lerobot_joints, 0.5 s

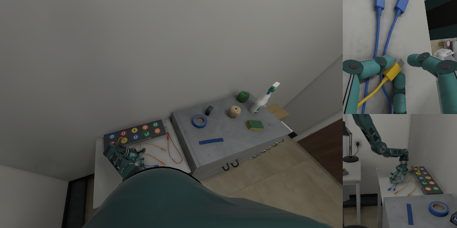R joints -36 24 54 -32 -100 -123, 333 130 21, -59 -31 -75, -73 60 32, 25, tips 0 -20 152, 19 11 153, -18 10 152. Torso joints 773. Base. Camera 101 -18 860, 59 -14 -79, -23 -97 0
{"j1.pos": -35.9, "j2.pos": 23.6, "j3.pos": 53.5, "j4.pos": -31.6, "j5.pos": -99.6, "j6.pos": -123.1, "grip.pos": 17, "thumb_x.pos": 0.0, "thumb_y.pos": -19.5, "thumb_z.pos": 151.8, "index_x.pos": 19.0, "index_y.pos": 11.0, "index_z.pos": 152.6, "middle_x.pos": -18.2, "middle_y.pos": 10.5, "middle_z.pos": 152.2, "t1.pos": 772.6, "forward.pos": 0.0, "left.pos": 0.0, "turn_left.pos": 0.0}

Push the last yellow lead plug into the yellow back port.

{"j1.pos": -36.0, "j2.pos": 23.9, "j3.pos": 52.6, "j4.pos": -31.4, "j5.pos": -98.9, "j6.pos": -122.7, "grip.pos": 9, "thumb_x.pos": 0.0, "thumb_y.pos": -14.6, "thumb_z.pos": 152.6, "index_x.pos": 12.9, "index_y.pos": 7.3, "index_z.pos": 152.7, "middle_x.pos": -12.5, "middle_y.pos": 7.3, "middle_z.pos": 152.5, "t1.pos": 772.2, "forward.pos": 0.0, "left.pos": 0.0, "turn_left.pos": 0.0}
